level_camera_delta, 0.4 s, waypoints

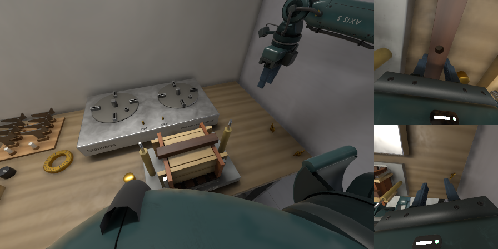R 279 279 454, 0 100 0, 81 0 59, 40. L -781 500 -5, 0 100 1, 97 0 23, 39. Base. Head -18 48. Camera 1317, 0 74 67, 100 0 0

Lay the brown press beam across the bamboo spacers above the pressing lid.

R500500500 L505450502500502500490
